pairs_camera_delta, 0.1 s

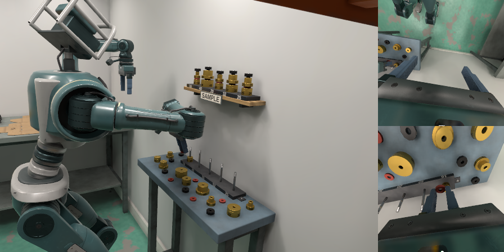R -24 105 1210, 24 88 42, -52 -25 82, 23. L -312 -178 1326, -6 97 25, -47 -25 85, 110. Base. Camera 494, 6 -97 -25

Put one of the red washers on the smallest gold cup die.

R: position x=+23 y=-27 z=+14 rotation rx=+0.1 ry=+0.1 rz=-0.1 grip=-23 | L: position x=+0 y=+0 z=+0 | base forward=+0 left=+0 turn_left=+0.0
